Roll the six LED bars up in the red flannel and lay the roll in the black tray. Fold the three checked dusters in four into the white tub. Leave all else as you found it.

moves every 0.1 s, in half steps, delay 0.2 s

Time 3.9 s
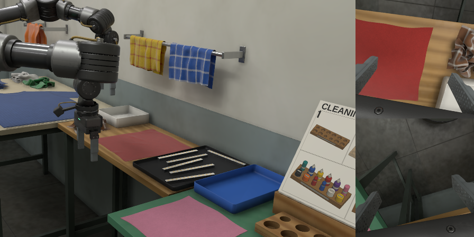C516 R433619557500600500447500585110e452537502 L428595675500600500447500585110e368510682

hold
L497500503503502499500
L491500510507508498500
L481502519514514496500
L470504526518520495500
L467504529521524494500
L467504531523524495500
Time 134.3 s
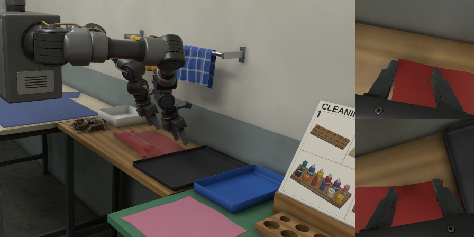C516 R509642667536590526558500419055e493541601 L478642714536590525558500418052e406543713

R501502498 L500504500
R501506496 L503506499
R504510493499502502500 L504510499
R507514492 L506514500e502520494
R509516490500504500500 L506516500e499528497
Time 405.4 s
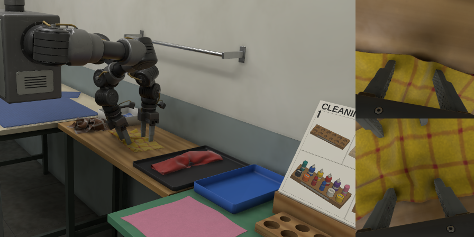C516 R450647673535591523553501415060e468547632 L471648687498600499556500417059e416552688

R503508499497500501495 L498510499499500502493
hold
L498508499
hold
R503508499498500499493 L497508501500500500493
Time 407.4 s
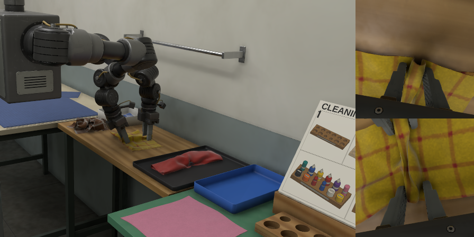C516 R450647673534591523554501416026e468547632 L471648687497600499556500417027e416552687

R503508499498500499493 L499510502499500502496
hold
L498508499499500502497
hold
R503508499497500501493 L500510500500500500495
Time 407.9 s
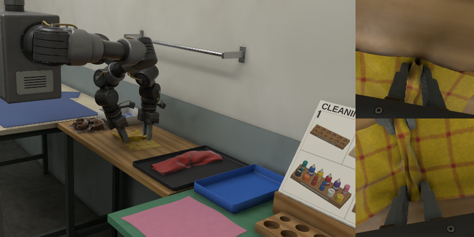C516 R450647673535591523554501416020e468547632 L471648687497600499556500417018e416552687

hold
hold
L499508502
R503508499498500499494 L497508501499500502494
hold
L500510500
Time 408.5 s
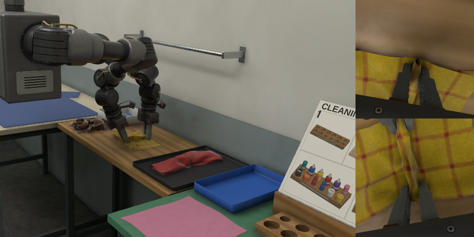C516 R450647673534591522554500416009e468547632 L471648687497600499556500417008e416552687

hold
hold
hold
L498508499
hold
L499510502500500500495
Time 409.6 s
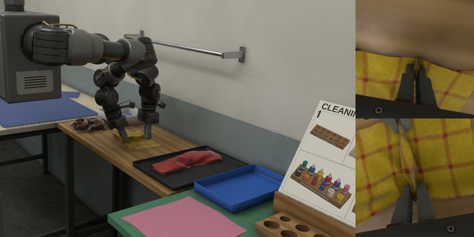C516 R450647673535591522554500416009e468547632 L471648687497600499556500417005e416552687

L500510500
R501508498
hold
hold
L499508502
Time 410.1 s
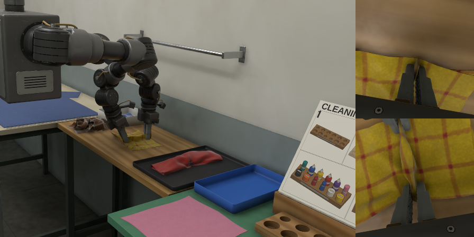C516 R450647673535591522554500416008e468547632 L471648687497600499556501417005e416552687

hold
hold
hold
L499510502
hold
hold
L499508502
R503510499
hold
R503508499 L500510500
hold
hold
hold
L499508502
hold
hold
L499510502
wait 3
L499508502
hold
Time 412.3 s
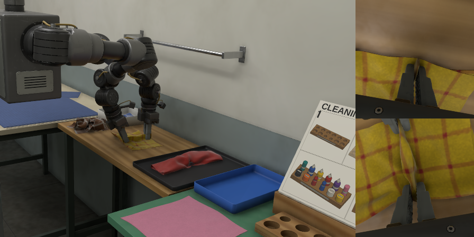C516 R450647673535591522554500416008e468547632 L471648687497600499556501417005e416552687

hold
L500510500
hold
hold
L499508502
hold
L499510502
hold
hold
hold
L499508502
R502510501
hold
R501508498 L499510502
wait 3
R502510501 L500508500
hold
hold
R502500501
hold
hold
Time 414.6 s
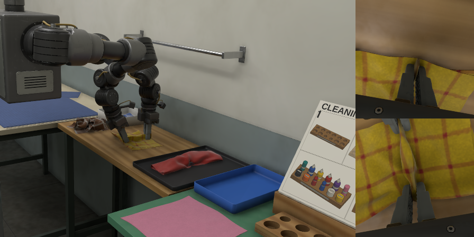C516 R450647673535591522554500416008e468547632 L471648687497600499556501417005e416552687

R500502500500500500495
hold
hold
hold
hold
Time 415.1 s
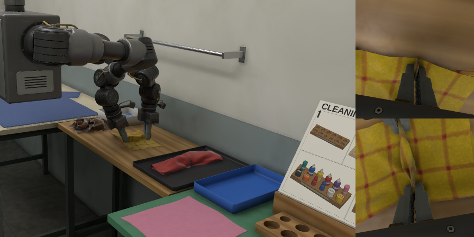C516 R450647673535591522554500416004e468547632 L471648687497600499556501417005e416552687

hold
hold
hold
R502502501
hold
hold
hold
R502502501499502502510
R502502501499502502507
R502502501500500500500
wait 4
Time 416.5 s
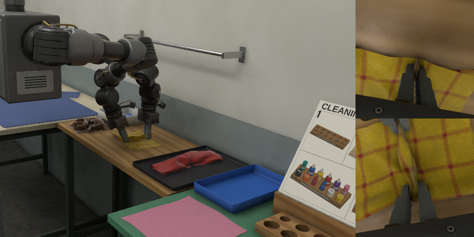C516 R450647673535591522554500416012e468547632 L471648687497600499556501417005e416552687

hold
R500502500500500500494
R500502500500500500494
R502502501500500500494
R502502501
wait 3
R502502501499500502490
hold
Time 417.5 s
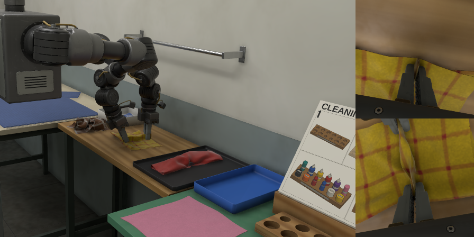C516 R450647673535591522554500416005e468547632 L471648687497600499556501417005e416552687

hold
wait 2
R500496500 L497500501
R500486500 L497490501
R499474502 L499474502
R499462502499498497500 L500458500
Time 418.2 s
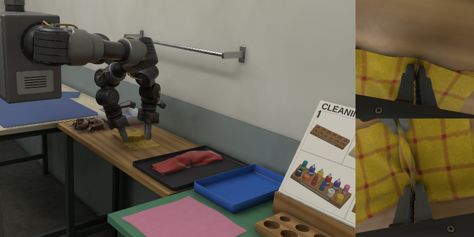C516 R450646673534591522554500416004e468546632 L471648687497600499556501417005e416551688

R498454499 L498448499498502499500
R497448497 L496446499497500501500
R497442495500494500500 L496440499497496501500
R499438491500488500500e503424497 L495434496499490502500
R499430479500482500500e508410488 L492428491500482500500
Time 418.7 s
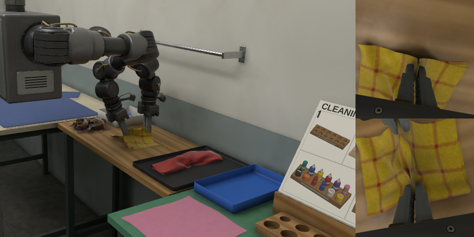C516 R450636673535591522555499416004e469538632 L470637687497600498556500417005e416542693

R499424470500478500500e516410476 L488422486500478500500
R498430468497474501500 L483430486500474500500
R502438473498472499500 L485438487498474499500
R505454478496470499500 L486454491498470499500e484464530
R507462484497466497500 L485460493497466497500e481462532
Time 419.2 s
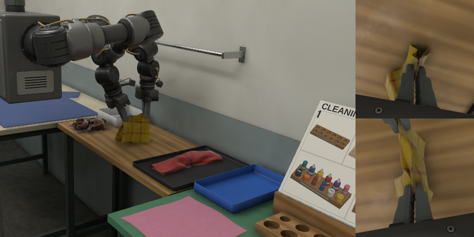C516 R450620668530591528568499427004e473520626 L468620684498600498568500427005e413530700

R506468487497464497500 L482466496497464497500
R506470489497464497500 L480470498495464496500e477476537
R506472489497464497500 L479474501497464497500e476476536
R506476489497464497500 L477476505497464497500e476480536
R505478491497464497500e533500456 L475478507497464497500e475488538
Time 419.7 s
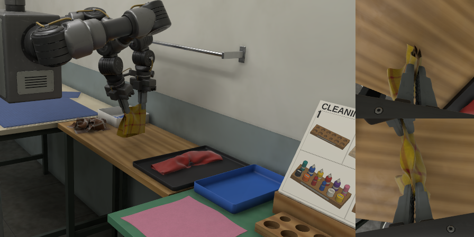C516 R451611664524591533586496449004e480513617 L464612683501600495586496449005e408523708

R504482493497464497500 L475480507495464496500e472494541
R504486495497464497500 L474486510497464497500e472498539
R503490497497466497500 L475490513497464497500e474494534
R503494497499472497500 L477494512496472499500e479488525
R501498498498480499500 L485498508498480499500e484488516
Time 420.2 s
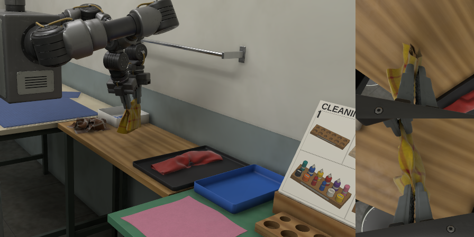C516 R452606662516592537597492477004e486513608 L458607685506600494597493477005e401521718

L491500501498490499500e491492510
R500500500500496500500
hold
L499500502
hold
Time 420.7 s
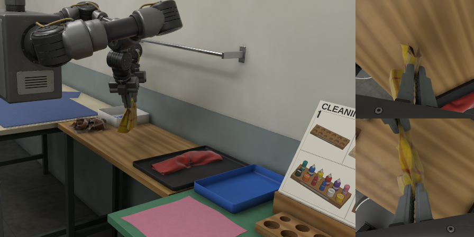C516 R453606662513592538599491488004e488513605 L455607686508599493599491489005e399519720

hold
hold
hold
hold
R499498497
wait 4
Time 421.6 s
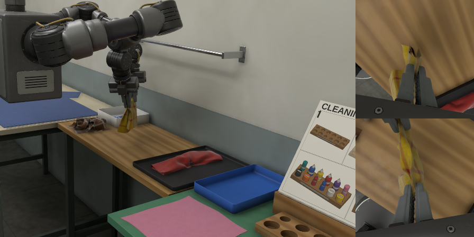C516 R452606662513592538599491488004e488513605 L455607686508599493599491489005e399519720

hold
B500500501
B500500510
B500500526
R497500503 B500500545
L496500505 B500500558
B500500565
L497498503 B500500564
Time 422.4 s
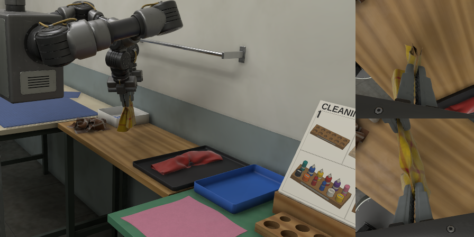C516 R447606670509592539600491497004e486513620 L448607695508599494600492497005e385519724

B500500556
L501498496 B500500544
B500500526
L503500497
R503500497
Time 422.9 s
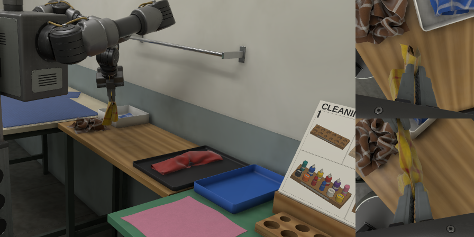C516 R430606688502592540598491517004e480513644 L426606712510599496598491517005e362519728

hold
hold
hold
hold
hold
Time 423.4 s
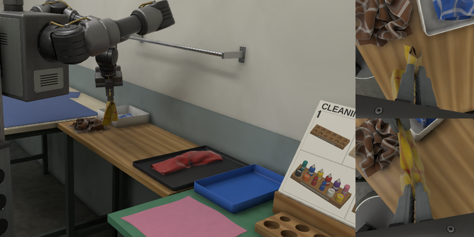C516 R430606688501592540598491517004e481513644 L426607712509599496598492518005e362519728

hold
R499498515501494496500 L494496513501494496500
R495494534502488492500 L486494531502488492500
R493492559504482487500 L476490553504482487500
R492490575506476483500 L471488569506478483500
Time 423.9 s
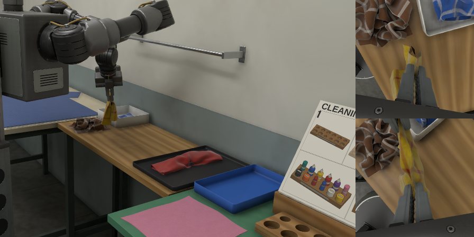C516 R430605689502592540598490519004e480513645 L425606714511599497598490520005e359519730

R498490584506474481500 L473488575506474481500
R502492585506472481500 L479490577506472481500
R507494582506472481500 L487492573506472481500
R511496582507472479500 L491492573507472479500
R515496583508476482500e472502520 L495496572506476481500
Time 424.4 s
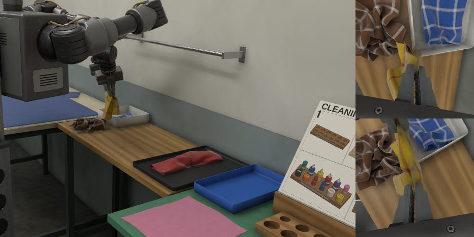C516 R430604707506589544590476537004e473514651 L420604730524597505590476537005e344520738

R517498583507480484500 L499498573507478484500
R521500583509482486500 L505500575509482486500
R526502582509484486500 L513502576509484486500e485510506
R533504580510484489500 L522504574508486488500
R538504576510486489500 L530504569509486486500
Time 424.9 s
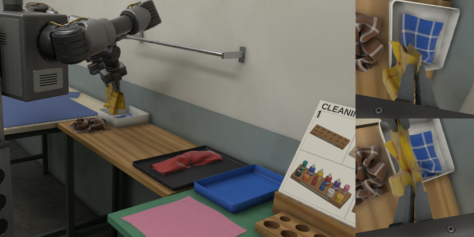C516 R433603727510586551577461551004e467516655 L420603748536592515577461551005e336524741

R548508566511490487500 L539508561511490487500
R555514558511494485500 L548512553513492485500
R559522553513496485500 L555520551513496485500
R560526549513498485500 L558526548511498485500
R551526538510500489500 L548526539511500487500
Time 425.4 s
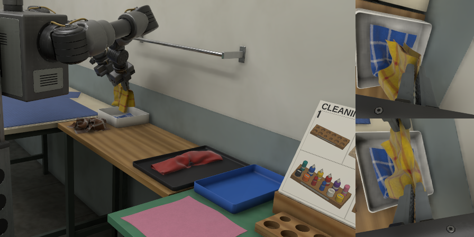C516 R444605744514580558568450554004e465522658 L428605763544586526568450554005e340529741

R536520526508500490500 L536520526508500490500
R519512513 L518510514
hold
hold
hold
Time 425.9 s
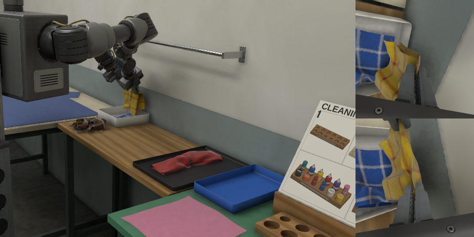C516 R453610751519575563563441551004e464527659 L437610771550581531563442551005e344535739

R500500500
hold
hold
hold
hold
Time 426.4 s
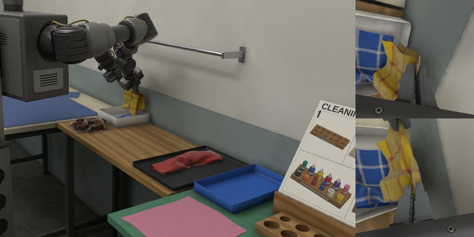C516 R453610751519575563563441551004e464527659 L437610770550581531563442551005e344535739

hold
hold
hold
hold
R505504504 L505504504503500499500
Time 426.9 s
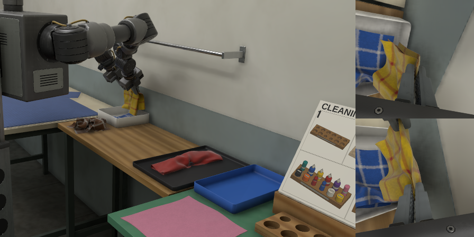C516 R453610751519575563563441551004e464527659 L437610770550581531563442551005e344535739

R512510508503500499500 L512510508
R517518512503500497500 L519520513503500497500
R519524513504500495500 L520524515504500495500
R513526511 L513526511504500495500
R506526506503500497500 L506526506e503514497
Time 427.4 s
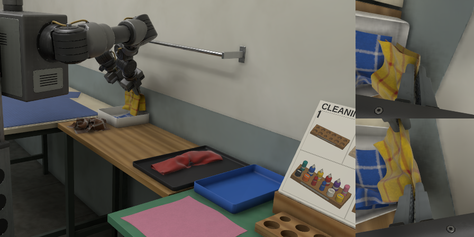C516 R455612753520574564563440550004e464530659 L440613772551580532563440550005e346538738

R498524499 L498522499
R492524493500500500500 L492522493
R485522487497500503500 L485522487499500502500
R477522480496500505500 L476522482496500505500
R472522476496500505500 L471522478496500507500
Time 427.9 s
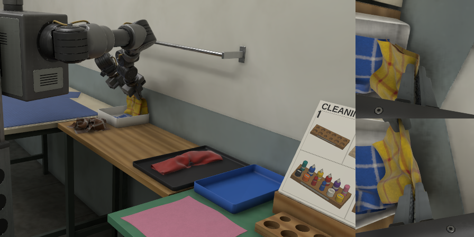C516 R455619753521573565562439549004e463534660 L440618772552579533562439549005e346541738

R468522475496500507500 L470522476494500506500
R470526476494500506500 L470528476494500506500
R471532478493500508500 L469534477494500506500
R471538478493500508500 L471538478493500508500
R471540478493500508500 L473540481493500508500
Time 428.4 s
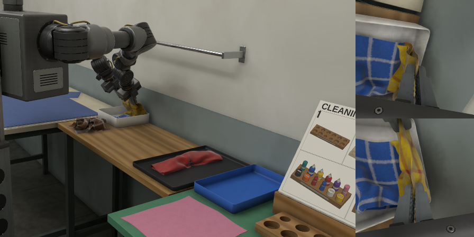C516 R449624748517577562565444552004e463537660 L434625767548583529565444551005e343543740

R473540479494500506500 L473540479493500508500
R475538479493500508500e492516504 L473538479495500509500
R473538479493500508500 L473536479495500509500e498508499
R475534479493500508500 L475536481493500508500
R476532482494500506500 L478532482493500508500
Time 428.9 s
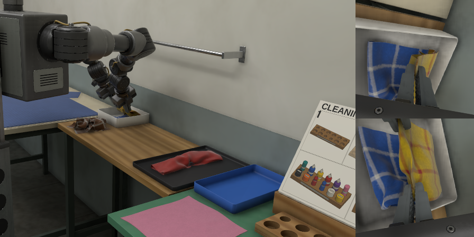C516 R442634743512581557569452554004e462542660 L427634762542587525568451554005e341547740

R482528486496500507500 L482528484494500506500
R487520489 L487520489
R494512494 L492512493
R497506497 L495506496499500502500
hold
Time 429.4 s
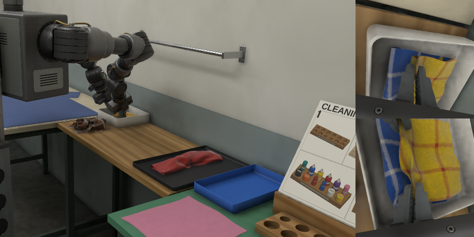C516 R438640739508584554571457556004e462545660 L423641759538590521571457556005e341549740

hold
R501500498
hold
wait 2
R500498500497500501510 L500498500499500502510
R501498498496498505511 L500496500497500503511
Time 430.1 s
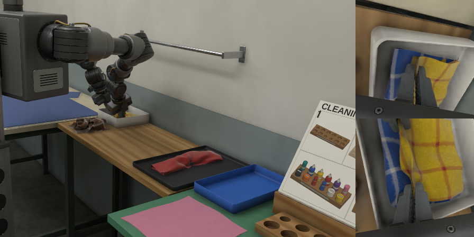C516 R437641739508584554571457556004e462546660 L422641758538590521571457556005e341549739

R499496497493498508500 L499496497494500506500
R497496495491500510504 L495496496491498510500
R490494492490500511500 L492496491490500511500
R485494489489500513500 L487494489489500513500
R485492489489500513500 L485492487492500512500
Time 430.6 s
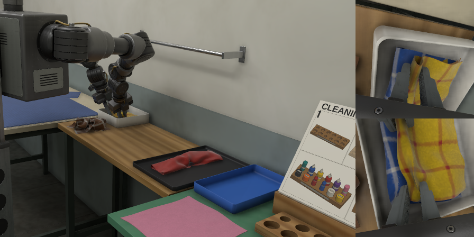C516 R437640738502587549573465558017e462545660 L421640758532593516573464558016e344548739

R487490489492500510500 L487488487492500510503
R489482490496500507500 L489482490493500508500
R490474491496500505504 L490474492496500507505
R492466493496500505500 L492466493496500505500
R492462493497500503508 L492462493497500503505
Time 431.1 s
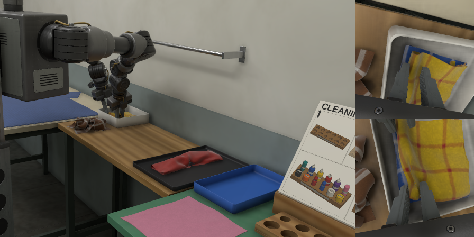C516 R434637736495590544576474560017e464542659 L418637755525596511576474560021e346544738

R491456495 L492456493
R491450495498500499505 L491450495500500500505
R493444496 L491444495
R492440498500500500500 L492442498
R496450499 L496450499e493462502
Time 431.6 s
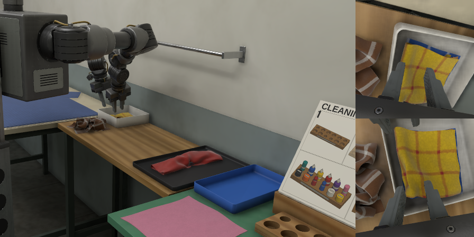C516 R432626734494590543576476561030e465534659 L416626754524597510576475560031e343537740

R498464499 L498464499
R500480500 L498480499
R500492500500500500503
R500500500
hold
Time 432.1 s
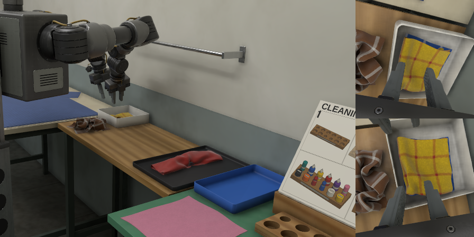C516 R431618734494590543576476560030e466529658 L416618754523597510576475560031e342532740

hold
hold
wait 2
R489500488497500501500 L489500488497500501503
R475500473495500503506 L476500476497500503507
R459502453494500506500 L459502459494500504500
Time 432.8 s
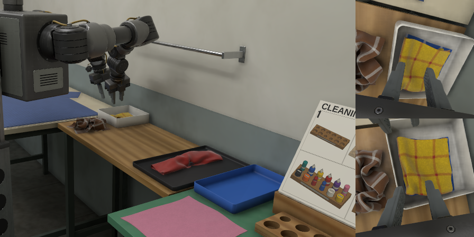C516 R431619734494590543576476561033e466529658 L415618753523597509576476561031e341532740

R446504440491500508510 L446504447492502506504
R441506435491500508500 L439508440489502507500
R439508434489500507504 L442510439489500509503
R442512433489500507500 L441514441489500509500e468502508
R442516433489500507500 L441516441489500509500e468500508
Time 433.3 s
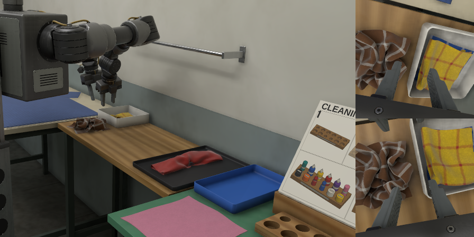C516 R419620720489592537577484562047e467529657 L403620741519598503577484561044e333532743

R439522430489500507500 L438522438487502508500
R439528430487500508503 L439526436487502508500
R445532436487500508500 L445532442487500508500
R457536446489500509500e489524509 L455536452489500509503
R469540458492500506500e492528506 L467542466491500508500
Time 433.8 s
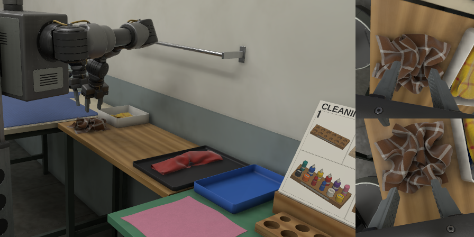C516 R405625704483595528578495562050e465533659 L389625727512599494578494562044e325535744

R480542470494500504500 L478542478
R490534484 L487534487497500501500
R496526492 L494524494497500501500
L499514497
hold
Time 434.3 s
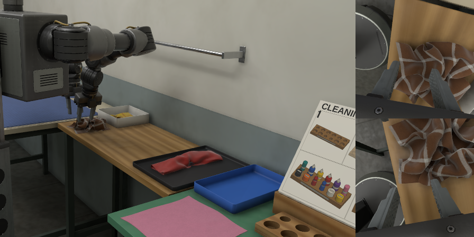C516 R400634698481595524578500562050e464539659 L384634722509599489578500562047e324541745

R500500500
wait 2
R496506499501500503497 L496504499499500497497
R492512498503500503492 L492510498497500497493
R489520496505500504500 L487518496495500496500
R486524498507500504500 L485522493493500496493
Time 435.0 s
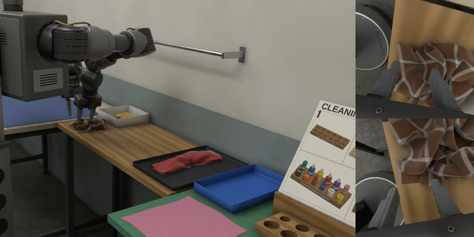C516 R400635698480595525578501562042e464541659 L384635721509599488578500562047e323543745

R487528500506500506500 L487526494494500494500
R491526503 L495526496
R494526506 L499528497
R496526507502500501500 L503528497
R493526508 L503528497
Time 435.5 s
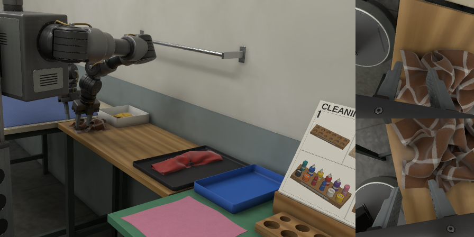C516 R397641698476593528578501563042e465548658 L381641720513598484578500562038e318548745

R493524508 L504526495
R494518506 L504520495
R497514503 L504514495
Le506496500
L503502499
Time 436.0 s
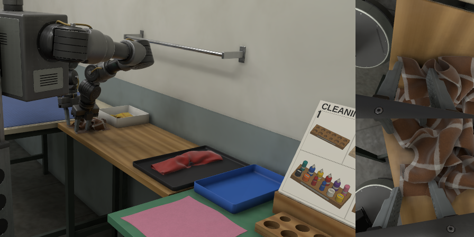C516 R396646700476593529578501562042e463552659 L382647719513598484578500562038e320552744

hold
hold
hold
R500502500
L501504498
R499504502 L501506498
